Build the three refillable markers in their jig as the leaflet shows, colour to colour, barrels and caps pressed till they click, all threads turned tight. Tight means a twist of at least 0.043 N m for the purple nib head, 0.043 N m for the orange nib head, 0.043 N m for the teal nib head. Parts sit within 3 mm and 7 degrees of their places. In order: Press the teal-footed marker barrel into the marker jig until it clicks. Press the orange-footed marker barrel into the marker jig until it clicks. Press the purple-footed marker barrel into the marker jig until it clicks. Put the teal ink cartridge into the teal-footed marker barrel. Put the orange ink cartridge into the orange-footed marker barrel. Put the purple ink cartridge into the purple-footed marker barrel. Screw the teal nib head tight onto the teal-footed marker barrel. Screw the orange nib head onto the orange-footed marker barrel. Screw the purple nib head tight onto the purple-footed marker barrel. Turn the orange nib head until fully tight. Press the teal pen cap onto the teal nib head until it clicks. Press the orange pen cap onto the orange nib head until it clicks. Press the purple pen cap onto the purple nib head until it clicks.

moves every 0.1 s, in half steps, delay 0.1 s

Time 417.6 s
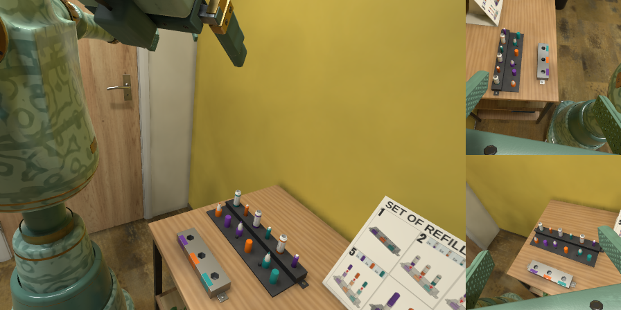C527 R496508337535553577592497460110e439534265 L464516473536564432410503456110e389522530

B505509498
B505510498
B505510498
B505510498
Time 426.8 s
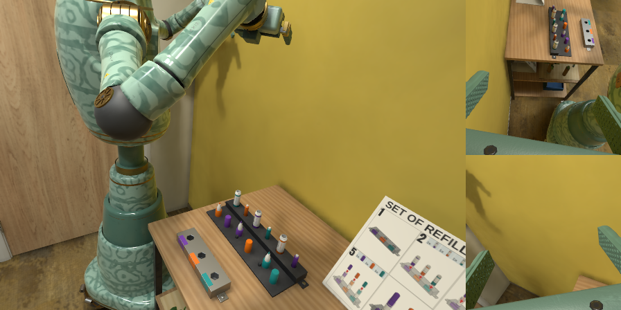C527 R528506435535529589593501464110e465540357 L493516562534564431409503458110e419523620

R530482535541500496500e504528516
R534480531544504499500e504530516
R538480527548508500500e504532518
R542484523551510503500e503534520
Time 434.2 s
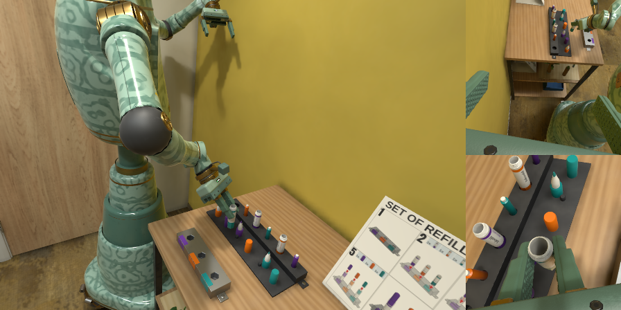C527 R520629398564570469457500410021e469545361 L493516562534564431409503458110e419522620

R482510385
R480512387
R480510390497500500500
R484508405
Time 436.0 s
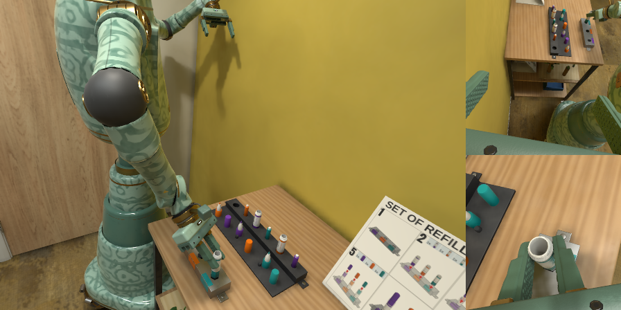C527 R512635364563571469457499410021e463532354 L493516562534564431409503458110e419522620

R500514500
hold
hold
hold
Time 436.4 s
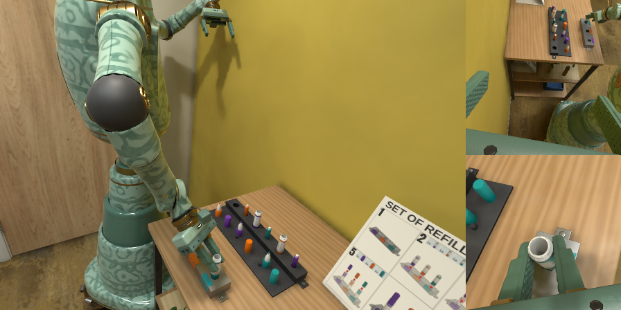C527 R513637364564571469457499410021e463533354 L493516562534564431409503458110e419522620

R500510500501500501500
R500518500
R500522500501500501500
R500522500503500503500
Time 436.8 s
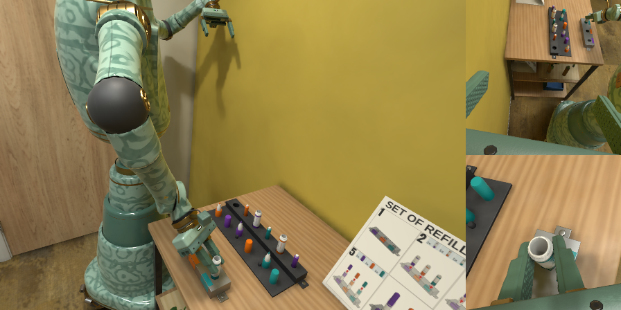C527 R513639364563571469457499410021e463535355 L493516562534564431409503458110e419522620

R500524500
R500528500
R500524500
R499526499504500504500
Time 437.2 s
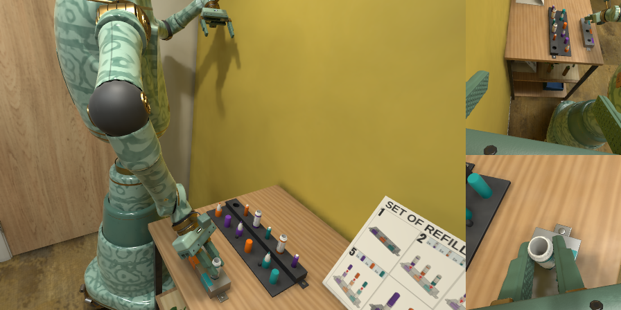C527 R513641364564571469457498410021e463536355 L492516563534564431409503458110e419522620

hold
hold
hold
hold
R499516499503500503500
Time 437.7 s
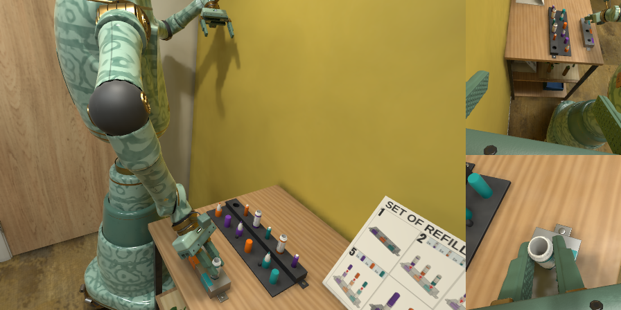C527 R513641364563571469458498409021e463536355 L492516563534564431409503458110e419522620

R497506500501500501500
R497500500
R497496500
hold
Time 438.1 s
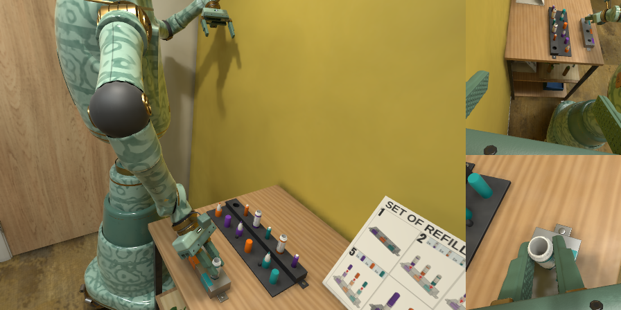C527 R513641364563571469458499409021e463536355 L493516562534564431409503458110e419522620

hold
R497496500500502500500
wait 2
R497496500500500500521
hold
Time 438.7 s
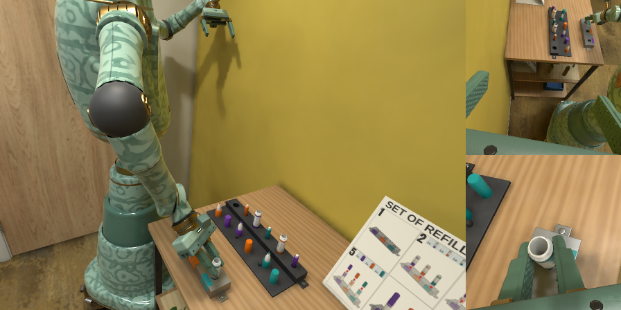C527 R513641364563571469457499410023e463536355 L493516562534564431409503458110e419522620

hold
hold
R503496500
R501474501
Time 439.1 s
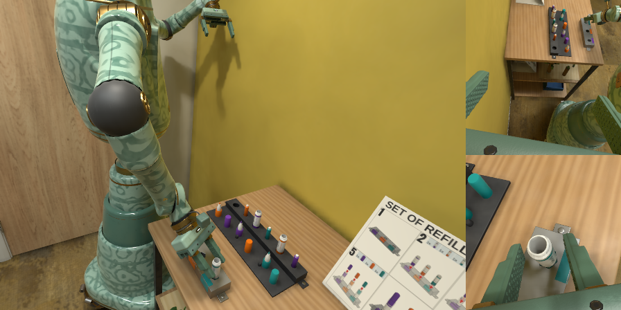C527 R512640364563571469457499410042e463535355 L493516562534564431409503458110e419522620

R503450503
R516432510500504500500
R535426521500506500500
R558444535500508500500
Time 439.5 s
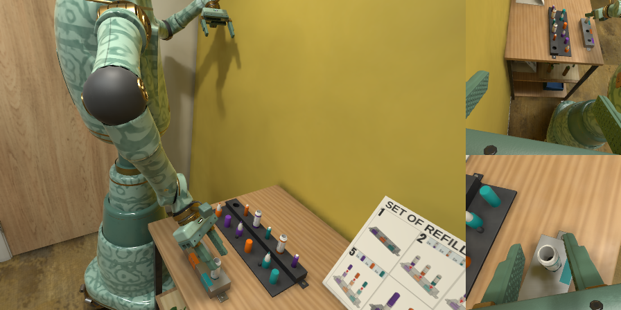C527 R515629366563571468455499410042e463526352 L493516562534564431409503458110e419522620

R576470545500508500500
R586492552500508500500
R588502554501508499500e541556532
R586510552501508499500e547556538
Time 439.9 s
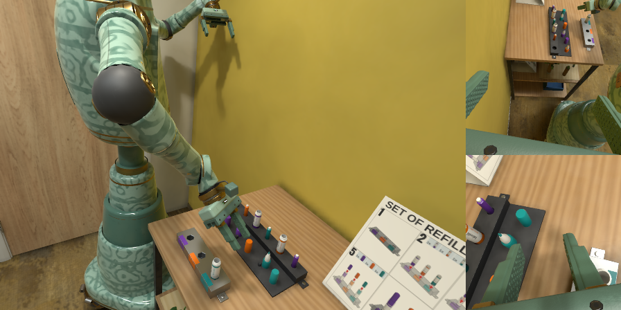C527 R531624375561571464450499413042e469534356 L493516562534564431409503458110e419522620

R586512552500508500500
R585514554500508500500
R583512552500508500500
R571508542500508500500
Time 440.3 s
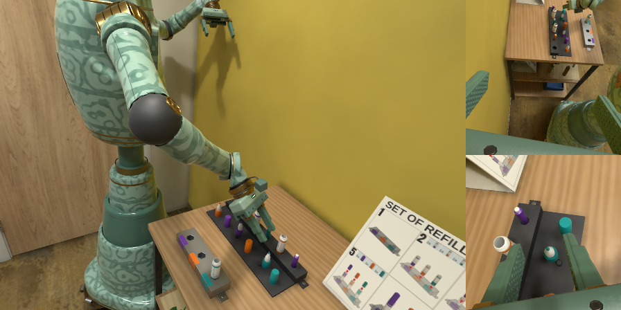C527 R550627386559571460445499417042e479546367 L493516562534564431409503458110e419523620

R552504532
R527502518501502499500
R508500506
hold
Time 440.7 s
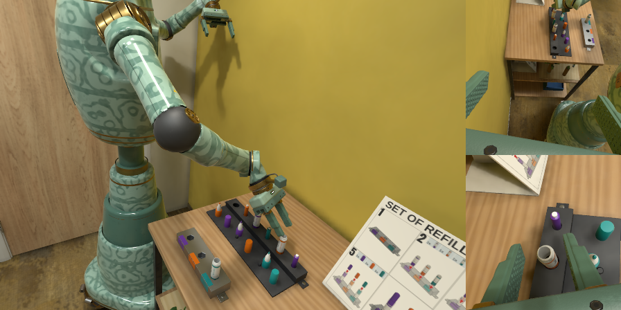C527 R559628392557571458442499418042e483550373 L493516562534564431409503458110e419523620

hold
R504522496499502499500
R510544493496502499500
R508554494
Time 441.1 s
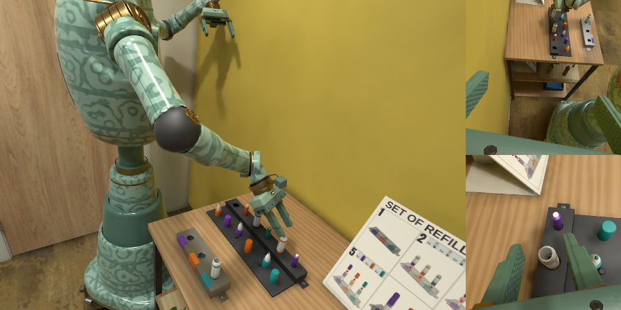C527 R560631391558570458442499419042e484552376 L493516562534564431409503458110e419523620

R503550497
R499540499
R497528500
R497514500
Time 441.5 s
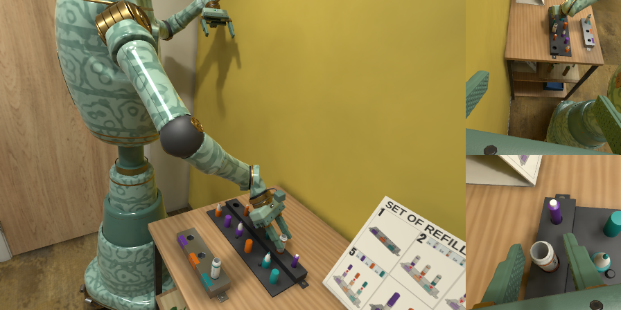C527 R561640390558569457442498419042e485557380 L493516562534564431409503458110e419523620

hold
R500500500
R500498500500500500460
R500498500500500500460
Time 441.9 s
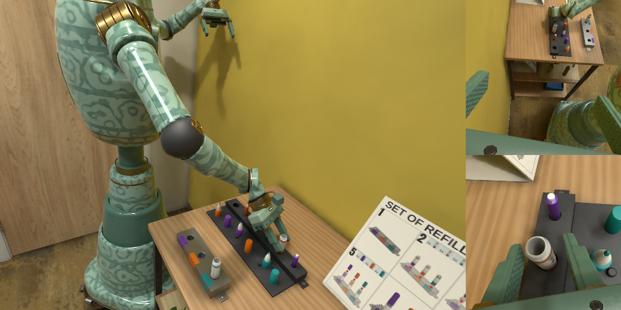C527 R561642391558569457442498419037e485557380 L493516562534564431409503458110e419523620

R500498500500500500478
hold
hold
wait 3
R500474500
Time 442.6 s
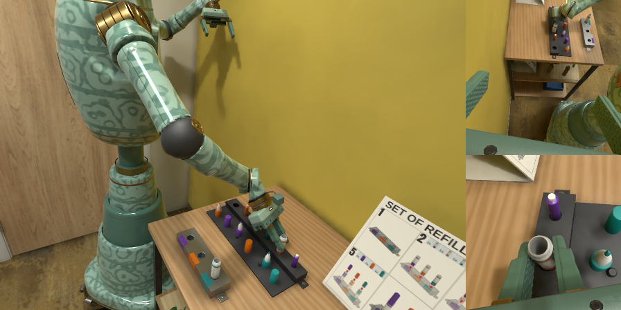C527 R561641391558569457442498419021e485557380 L493516562534564431409503458110e419523620

R494450497
R466442492
R432450486
R409466480
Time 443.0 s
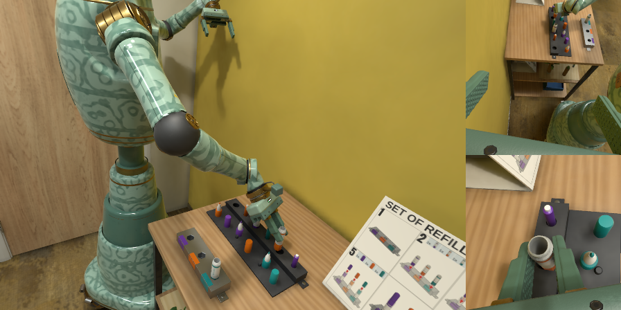C527 R554631389558569457442498419021e481551371 L493516562534564431409503458110e419523620

R401480477
R397490479
R397496479
R395504477e467470470
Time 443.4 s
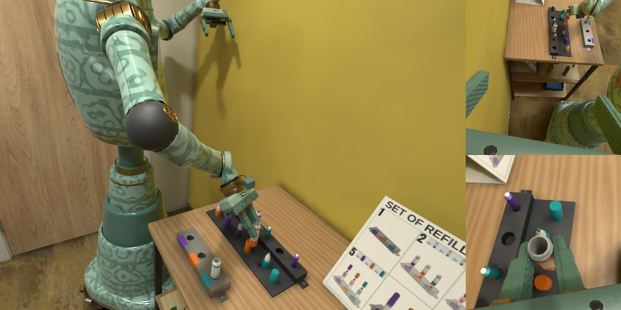C527 R535628386558570457442499419021e473545363 L493516562534564431409503458110e419523620

R395508477499500501500e470474476
R395512477e472482480
R400516479
R415518483
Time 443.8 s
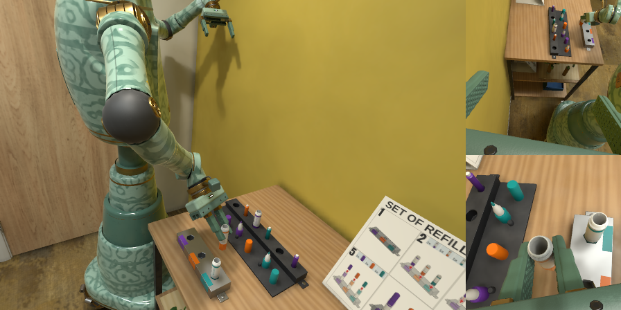C527 R511630381558570458442498418021e465539357 L493516562534564431409503458110e419523620

R436516487
R465512493
hold
hold
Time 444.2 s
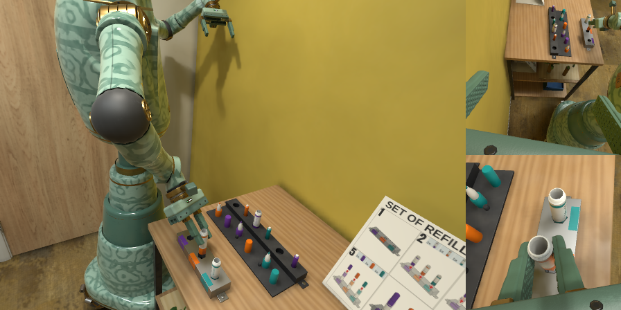C527 R502632379558570458442498418021e463539356 L493516562534564431409503458110e419523620

hold
R499506501499502501500
R499514501
R500518503
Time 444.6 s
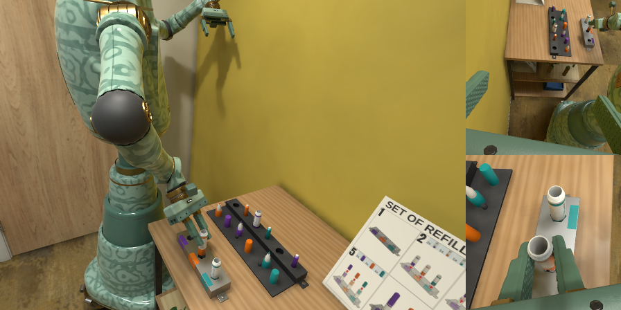C527 R502634380557570457441497419021e463541357 L493516562534564431409503458110e419523620

R500516500
R500516500
R500514500
hold
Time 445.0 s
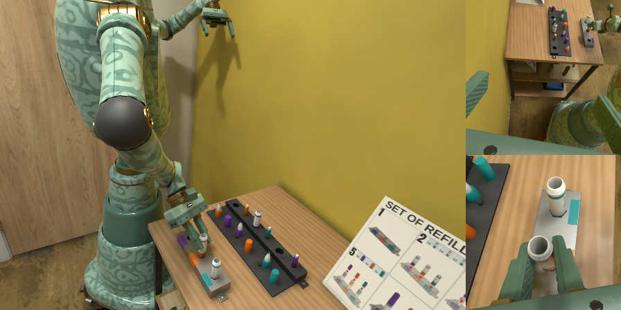C527 R502637380557570456442497419021e463544358 L493516562534564431409503458110e419523620

hold
hold
R499510499
R499518499
R499522499501500501500
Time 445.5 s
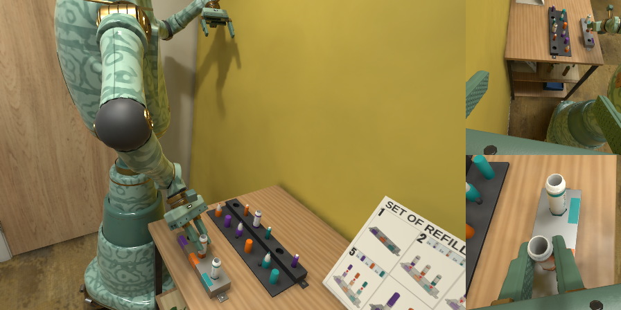C527 R502639380557570457442497419021e463545359 L493516562534564431409503458110e419523620

R500522500503500503500
R500524500
R499526499
R499522499503500503500
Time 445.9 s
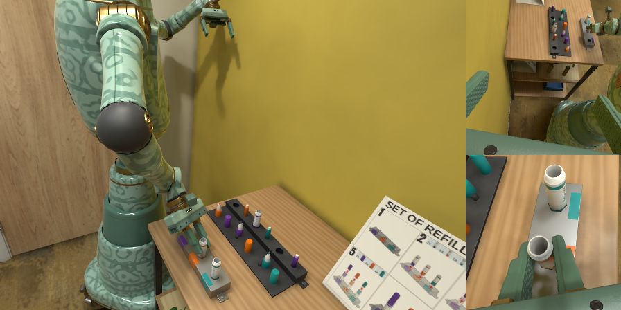C527 R502641380557569457442498419021e463546359 L492516562534564431409503458110e419523620

R499524499503500506500
hold
hold
R497514500501500504500
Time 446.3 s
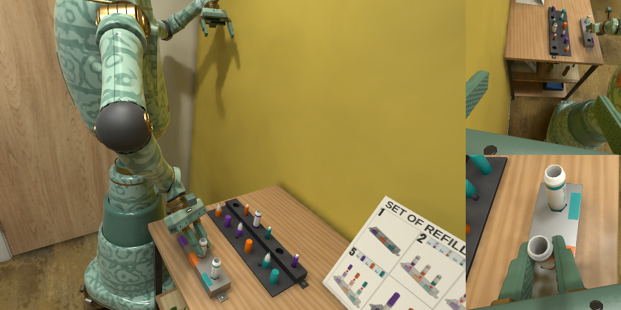C527 R502641380558569457442497419021e463546359 L492516562534564431409503458110e419523620

R497504500501500501500
R497498500
R499496501
R499494501499500501500
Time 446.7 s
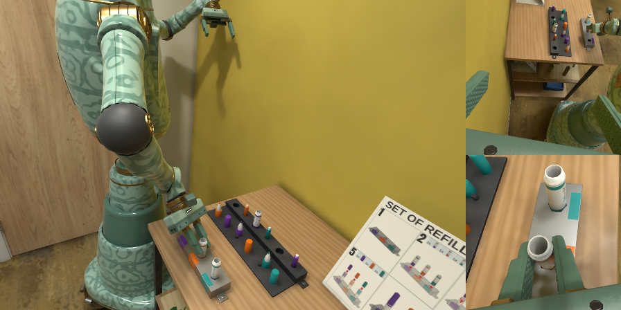C527 R502641380557570457442498419021e463546359 L493516562534564431409503458110e419523620

hold
hold
R497494500500500500521
hold
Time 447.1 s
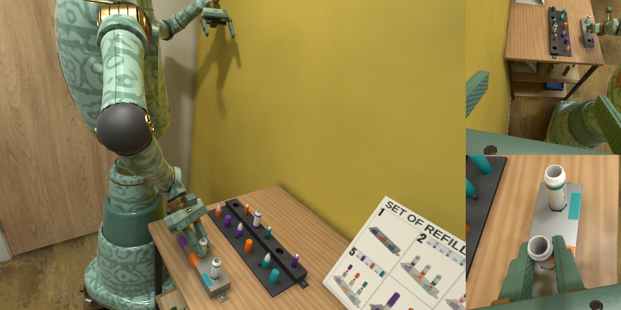C527 R502641380557570457442497419029e463546359 L493516562534564431409503458110e419523620

hold
hold
R500496500
R500476500
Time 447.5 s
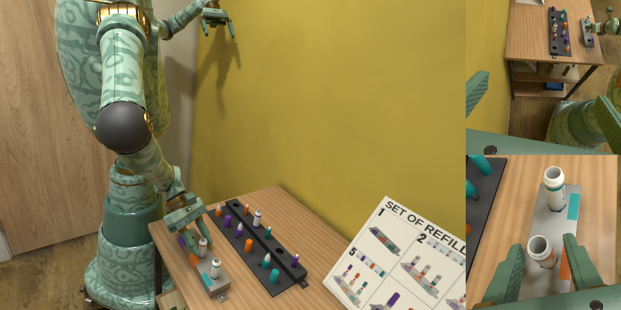C527 R502640380557570457442497419042e463546359 L493516562534564431409503458110e419523620

R501450501
R508428508500498500500
R521420518500494500500
R545436540500492500500
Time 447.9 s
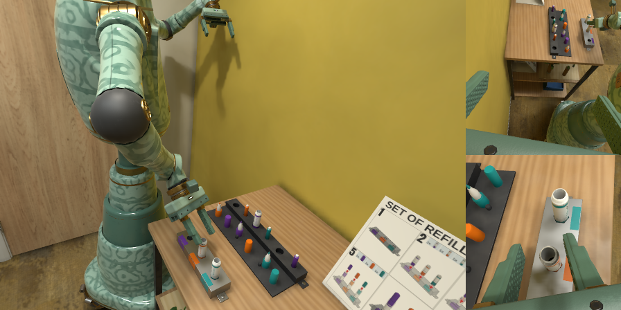C527 R504627381558570458443497418042e463537355 L493516562534564431409503458110e419523620

R567462561500490500500
R578488572500490500500
R581504575501490499500e537552540
R581512575501492499500e541554547
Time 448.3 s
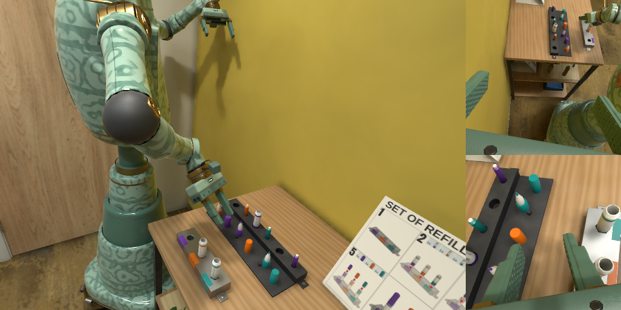C527 R519623395560570462449497414042e469543360 L493516562534564431409503458110e419523620

R578516575500492500500e541552549
R578518575500490500500
R575516572501490499500
R565510562501492499500
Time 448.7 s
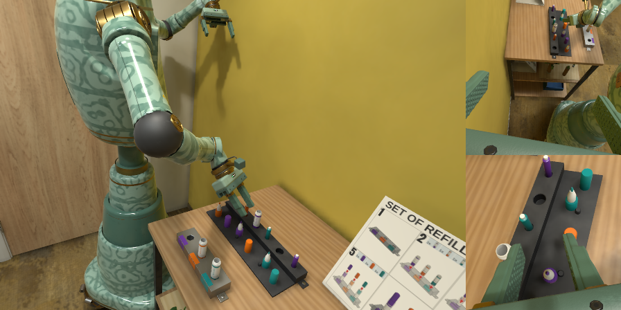C527 R534626409562570465453497412042e475551368 L493516562534564431409503458110e419522620

R550506547503494500500
R527502527
R508500508500498500500
hold
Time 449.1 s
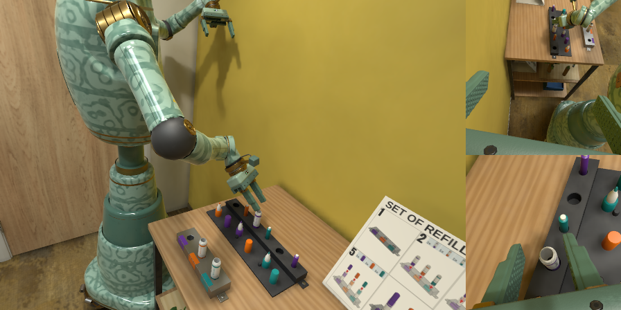C527 R543627417563570467456498410042e481556376 L493516562534564431409503458110e419522620

hold
R504522496
R507546493
R506556494
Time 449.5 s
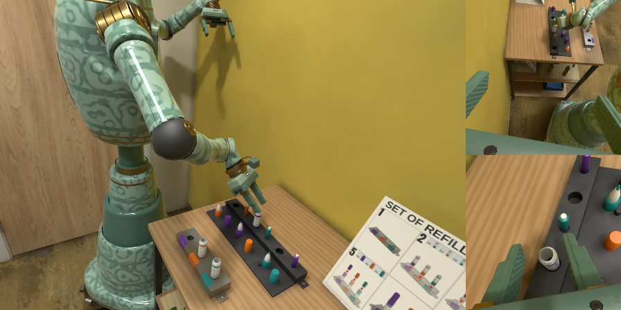C527 R544632417564570467457497410042e481558378 L493516562534564431409503458110e419522620

R501550496
R499540499
R497530500
hold
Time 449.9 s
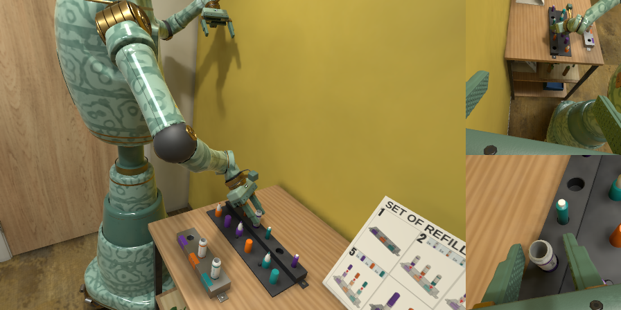C527 R544641416564570468457497410042e481562382 L493516562534564431409503458110e419522620

R500504500
hold
R500498500501500499460
R500498500501500499460
R500500500500500500460
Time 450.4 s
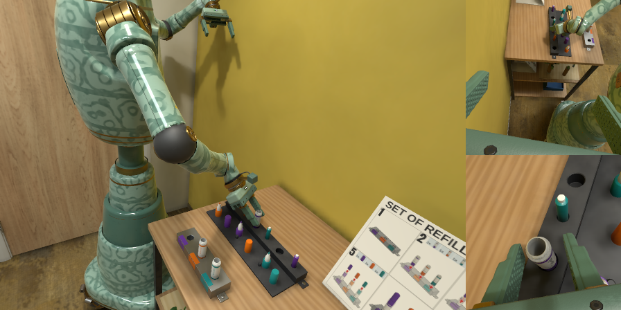C527 R544642416564570468457498410042e481562382 L493516562534564431409503458110e419522620

hold
hold
R500498500500500500463
hold
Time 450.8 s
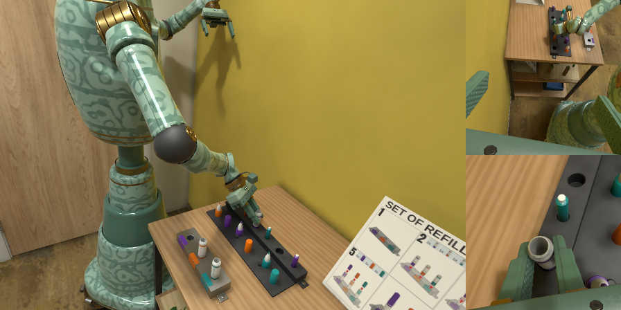C527 R544642416564570468457498410021e481562382 L493516562534564431409503458110e419522620

hold
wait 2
R499472499
R496444499
R480422492
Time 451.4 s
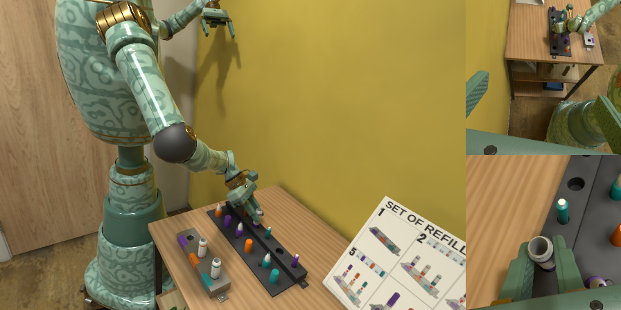C527 R544636416564570468457498410021e481560379 L493516562534564431409503458110e419522620

R460416483e487454448
R432432472
R412456463
R401480458
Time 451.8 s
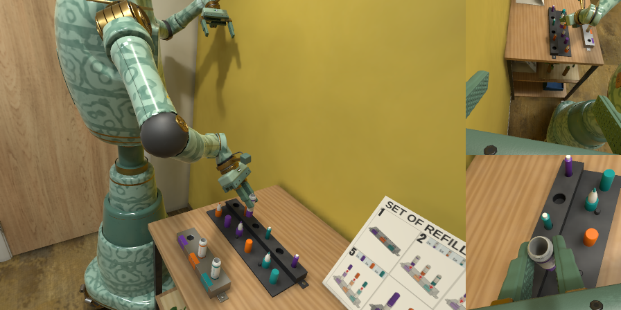C527 R531622411564570468457498410021e475550368 L493516562534564431409503458110e419522620

R398496458
R397512459
R398524458497500500500
R400536459
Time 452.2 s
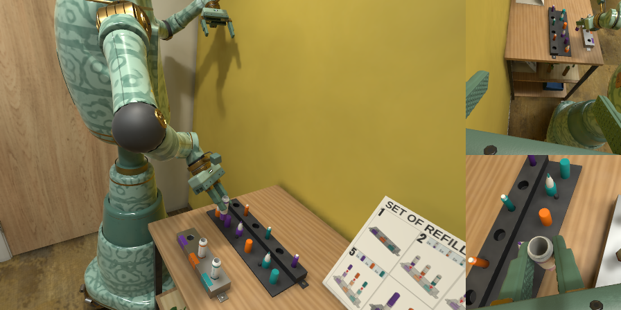C527 R510623403564570468457498410021e466545360 L493516562534564431409503458110e419522620

R407542460
R422542468
R442536476
R467522487
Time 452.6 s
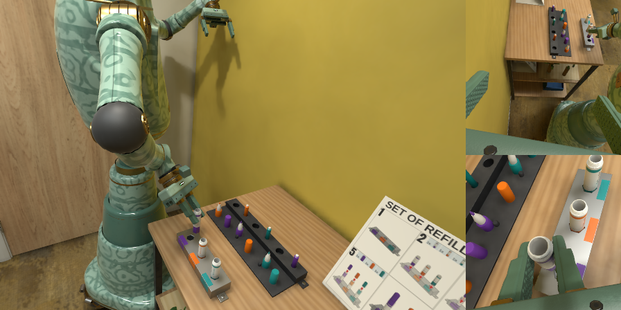C527 R493632396564570468457498410021e460546359 L493516562534564431409503458110e419522620

hold
hold
hold
R501506501500500503500
R500514503
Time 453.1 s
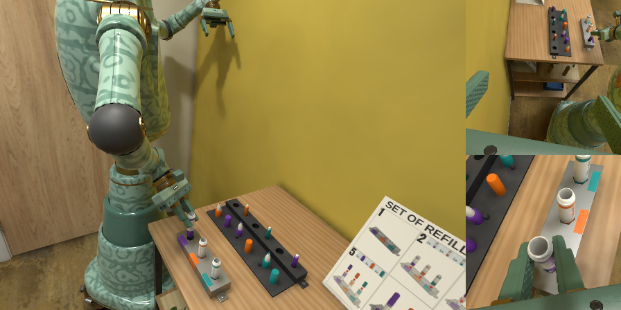C527 R492633395564570468457498410021e460547359 L493516562534564431409503458110e419522620

R501516501e508510508
R500516500
R500514500
R499512501
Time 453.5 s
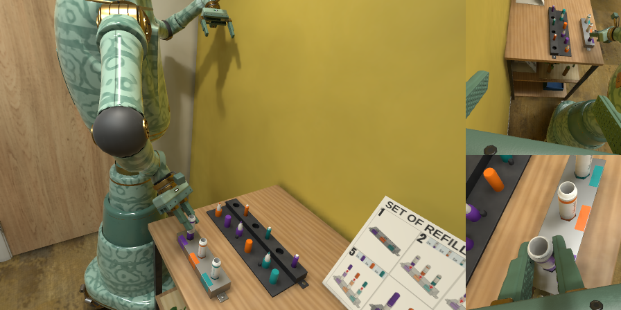C527 R492636396563571468457497410021e461549360 L493516562534564431409503458110e419522620

R500508500
hold
hold
R500508500
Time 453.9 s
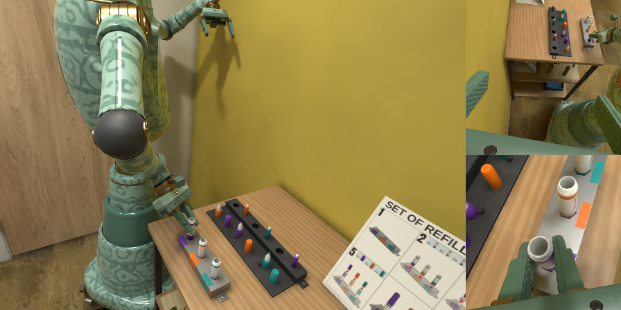C527 R492637396563570468457497410021e461550361 L493516562534564431409503458110e419522620

R500518500
R500522500501502501500
R500522500503502503500
R500522500
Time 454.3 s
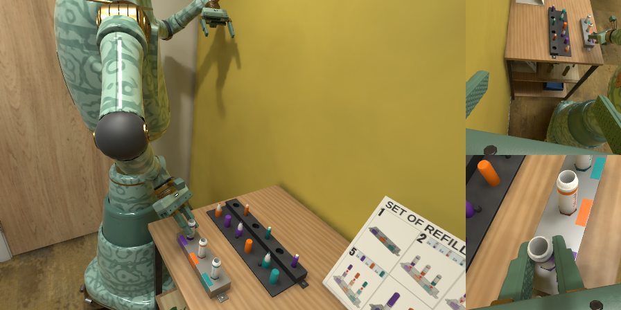C527 R492640396563570467457497410021e461551362 L493516562534564431409503458110e419522620

R500526500503500506500
R500522500
R500524500
hold
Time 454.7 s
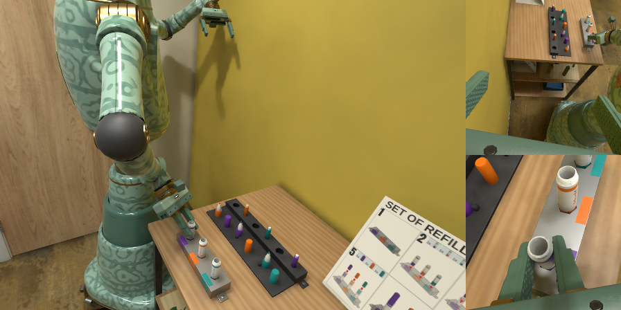C527 R492641396563570467457497410021e461552362 L492516562534564431409503458110e419522620

hold
R497514500503500503500
R497504500
R499500501500500503500
R499496501
